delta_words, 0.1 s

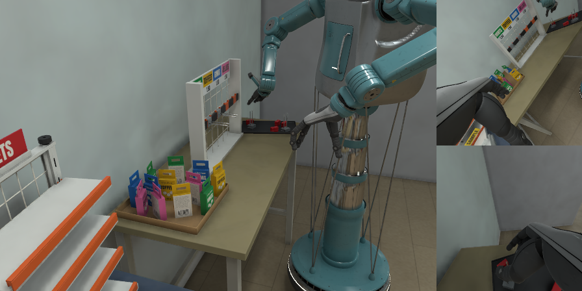R 156 557 1798, -57 71 41, 65 9 76, 24, tips 15 19 124, 15 74 125, 6 43 74. L 251 417 901, 0 100 0, 81 0 -58, 96, tips 15 12 123, 21 -106 124, 4 -106 125. Base. Camera 703, -1 40 91, 100 4 0

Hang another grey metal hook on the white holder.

R left 1 down 14 away 6 tipaway 5 ccw 2 tipright 3t500500500i500499500m500500500 L right 0 B500500500
